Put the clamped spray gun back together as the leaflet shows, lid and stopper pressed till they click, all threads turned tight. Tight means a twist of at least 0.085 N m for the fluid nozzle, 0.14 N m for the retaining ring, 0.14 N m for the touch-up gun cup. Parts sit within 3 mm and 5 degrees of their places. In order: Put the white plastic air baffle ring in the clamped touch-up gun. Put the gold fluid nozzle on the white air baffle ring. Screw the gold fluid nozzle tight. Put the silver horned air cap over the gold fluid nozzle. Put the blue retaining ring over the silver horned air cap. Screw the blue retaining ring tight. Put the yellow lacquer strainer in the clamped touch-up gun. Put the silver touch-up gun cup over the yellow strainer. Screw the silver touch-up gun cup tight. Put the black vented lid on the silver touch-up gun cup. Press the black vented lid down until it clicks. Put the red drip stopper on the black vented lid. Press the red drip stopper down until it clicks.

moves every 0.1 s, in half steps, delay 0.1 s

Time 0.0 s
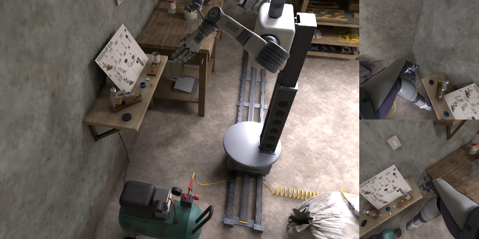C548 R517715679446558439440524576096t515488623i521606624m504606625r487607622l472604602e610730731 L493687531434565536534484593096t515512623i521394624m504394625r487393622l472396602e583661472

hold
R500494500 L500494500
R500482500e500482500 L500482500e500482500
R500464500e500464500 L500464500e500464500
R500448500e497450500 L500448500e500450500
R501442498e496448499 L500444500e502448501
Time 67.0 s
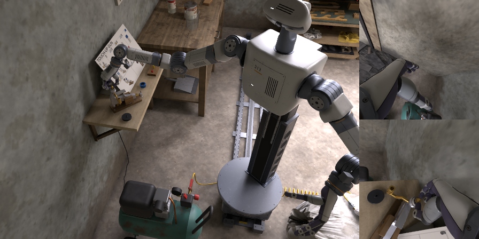C548 R396765554500600500420500440004t518533607i518560609m506543574r490541566l479539560e494732563 L582716343412547510485454587096t515512623i521394624m504394625r487393622l472396602e678735391

R502502501500510500500t500503498i501495497m500500497r500500497l501500497
R502500501500540500500t500502499i500497498
R503502502500572500500t500502500i500497499m500500497r500500497
R503502502500598500500m500500497r500500497l500500498
R503502502500616500500t501503499i501495498m500500497l500500498e528552471
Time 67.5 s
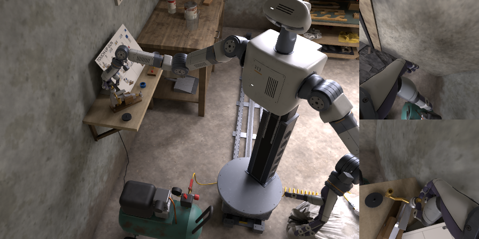C548 R396766554500600500407500462003t518533605i518560607m506543571r490540563l479539557e496735563 L582716343412547510485454587096t515512623i521394624m504394625r487393622l472396602e678735391

R503500502500622500500m500500497r500500497l501501498
R503500500500626500500t500504498i501494497m500500497r500501497l501501498
R503500500502628501500i501493497m500500497l500501498
R504500498502626501500t500505498m500500497r500501497l500500498
R501500498501626498500l500500498
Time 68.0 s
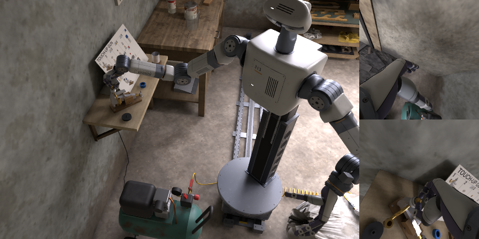C548 R397766555500600500420500559003t518533606i518559607m506543566r490541559l479540553e497742552 L583716343412547510485454587096t515512623i521394624m504394625r487393622l472396602e678735391

R501500498501612498500t500502499i501497499m500500499r500500499l500500499
R501500498503588500500t500500499i500501500m500500502r500500501l500500501
R500500500503556500500t500497500i500503500m500500502
R499500502500526500500t500495500i499505499
R499498502498494499500t500496501r500500501
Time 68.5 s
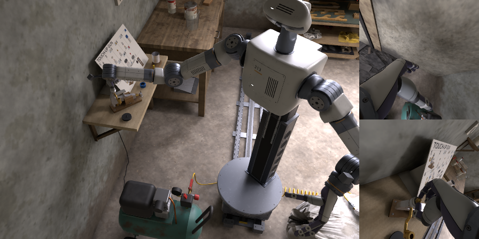C548 R398766554500600501481499598005t518532606i518561607m506543566r490541558l478540553e486730535 L582716343412547510485454587096t515512623i521394624m504394625r487393622l472396602e678735391

R499496502498464499500t500498500
R499496502498430499500i500502501m500500502r500500502l500500502
R498498503500400500500m500500505r500498503l501499504
R498500503500382500500m500500506r500498503
R498500503500374500500m500500505r500498503l500499504
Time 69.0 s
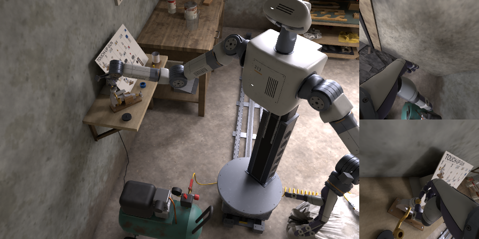C548 R397765554500600500437500577010t518529606i518565608m506543569r490540561l479539556e491738542 L582716343412547510485454587096t515512623i521394624m504394625r487393622l472396602e678735391

R499500502500374500500r500500502l500500502e536514587
R497500500497374500500t500501501i500499500m500501502r500501504l500500502
R497498498497376500500t500504501i500495500
R496498499497378500500
R496500499497390500500t500504500i501495500
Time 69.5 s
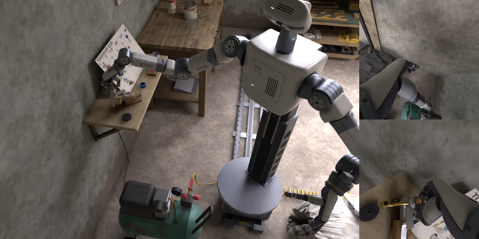C548 R397765554501600501401501484008t518531607i518563608m506544574r490540566l479539559e499740561 L583716343412547510485454587096t515512623i521394624m504394625r487393622l472396602e678735391

R496502499497412500500i501495500
R500504497497440500500i500499500
R501504498497470500500t500499499i500498499
Rt500501498i500496497m500500498r500500498l500500499
Rt501503497i501494496m500500497r500500497l501500497
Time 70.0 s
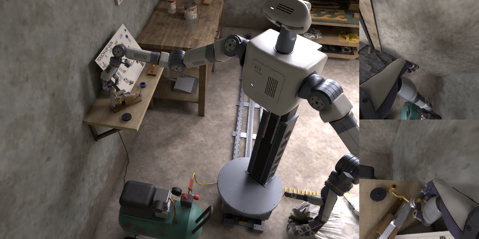C548 R396765554500600500424500435005t517532606i518561608m506544574r490540566l479539559e492729563 L582716343412547510485454587096t515512623i521394624m504394625r487393622l472396602e678735391

Rt501502499i501496498m500500497
Rm500500497r500500497
Rm500500497r500500497l500500498
R502500501500504500500t500499500i500498499m500500497l500500498
R502500501500524500500t500500499i500497499m500500497r500500497l500500498
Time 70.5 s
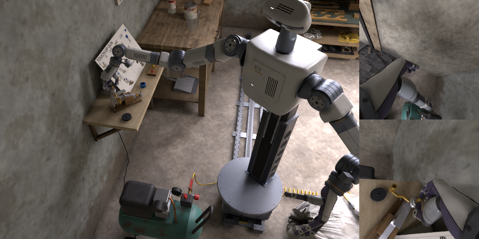C548 R396766554500600500424500435004t518533606i518560608m506544569r491540562l479539556e492729563 L582716343412547510485454587096t515512623i521394624m504394625r487393622l472396602e678735391

R502500501502550501500t500501499i501496498m500500497r500500497l500501498
R504500501502580501500t500502499i501495498m500500497l500501498e538558498
R504500501500604500500t500503499i501494497m500500497r499501498l500501498
R504500501500618500500t501504499
R503500500500624500500m500501498r500501498l500501499
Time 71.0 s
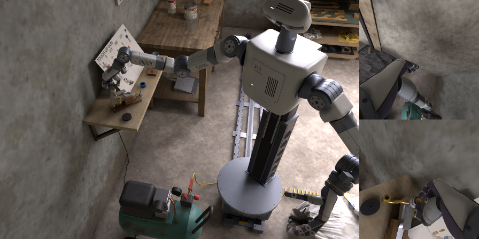C548 R396766555500600500401500487003t518534605i518560607m506544565r490540558l479540553e498738563 L582716343412547510485454587096t515512623i521394624m504394625r487393622l472396602e678735391

R504500498502626501500t500505499i501492497r500501498l500501499
R504500498502624501500t500505498
R502500497503626500500r500501499l500501499
R501500498501624498500t500504498i501494497
R501500498501606498500t500502499i500498499
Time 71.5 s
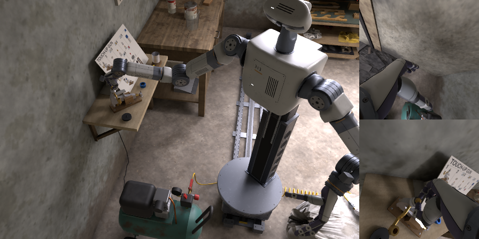C548 R397766554500600500438500579004t518533606i518559608m506545563r490542556l478542551e495740547 L583716343412547510485454587096t515512623i521394624m504394625r487393622l472396602e678735391

R501500498501582498500t500499500i500501500r500499500l500499501
R500500500501546498500t500497501i499503500
Rt500495501i499505500
R499498502500484500500
R499494502500454500500
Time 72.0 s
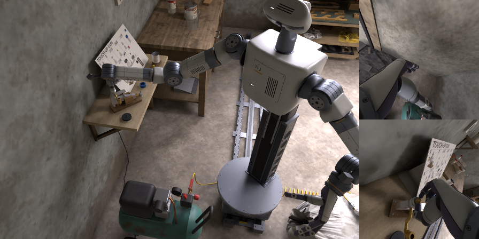C548 R398766554500600500481500598010t517530607i518563608m506545563r490541556l478541552e485728535 L582716343412547510485454587096t515512623i521394624m504394625r487393622l472396602e678735391

R499496502500420500500t500500499i500502500m500499504r500500503l501500502
R498498503500394500500t500500499m500498507r500499504
R498500503500378500500m500498508r500499507l501499505
R498498503500374500500m500500506l500499503
R497500500498374499500m500500504l500500503
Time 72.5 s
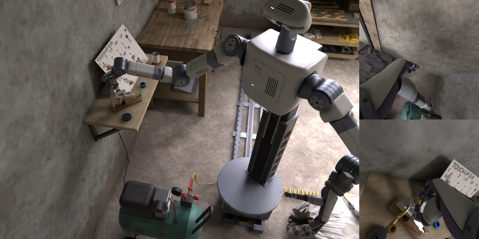C548 R397765555500600501418500557011t517528606i518566608m506543570r490540562l479540555e495741548 L582716343412547510485454587096t515512623i521394624m504394625r487393622l472396602e678735391

R496500499498374499500t500504501i500496500m500501503r500501503l500499504
R496500499497376500500t500502500i500497499l501499503
R496498499497378500500t500503500i500497500
R496500499496396502500t500501499i500498499
R497502498497418500500t500501500i500499500
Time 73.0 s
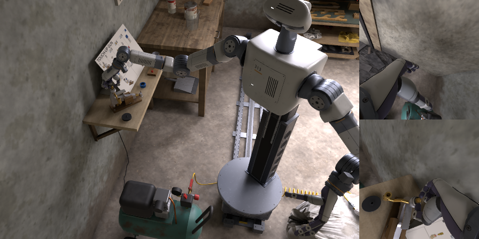C548 R396765554501600501408501460007t517531606i518563608m506544574r490540566l479539559e497737563 L582716343412547510485454587096t515512623i521394624m504394625r487393622l472396602e678735391

R500506497497452500500t500500499i500498499
R501504498t500500501i500498500
Rt500504500i500495500
R500502500500500500500i500500501
Rt500501500
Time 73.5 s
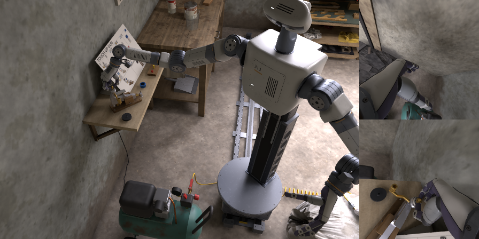C548 R396766554500600500424500435005t517533607i518560608m506544574r491540566l479539559e492729563 L582716343412547510485454587096t515512623i521394624m504394625r487393622l472396602e678735391

Rt501502498i501497498m500500499l500500499
Rt501504497i501494497m500500497r500500497l500500498
Rt501506497i501493497l500500497
Rm500500497
R502500501t501507498i501494498m500500497r499500497l501500497
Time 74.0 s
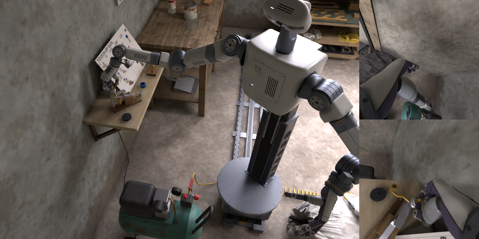C548 R396766554500600500424500435004t517533606i518560607m507544571r491540563l479539557e492729563 L582716343412547510485454587096t515512623i521394624m504394625r487393622l472396602e678735391

Rt501506498m500500497
Rm500500497r500500497l501501498
Rt501506497i501493497m500500497r500501497l500500498
R500502500500504500500t501510495i502490495m500500497
R502502501500516500500t502516491i503484491m500500497r500501498l500501498
